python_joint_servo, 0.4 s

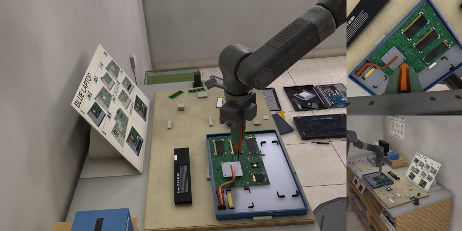R joints -52 42 71 0 67 -117, 457 406 131, 0 0 -100, -20 -98 0, 17. Torso joints 473. Base. Camera 226 1138 724, 42 -72 -55, -89 -44 -10
arm.servo_j([-0.909, 0.738, 1.242, 0.004, 1.161, -2.035])
arm.gripper.move(0.017)
torso.move(0.473)
base.move(0.000, 0.000, 0.000)

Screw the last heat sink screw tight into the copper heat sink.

arm.servo_j([-0.909, 0.746, 1.244, 0.000, 1.156, -2.622])
arm.gripper.move(0.000)
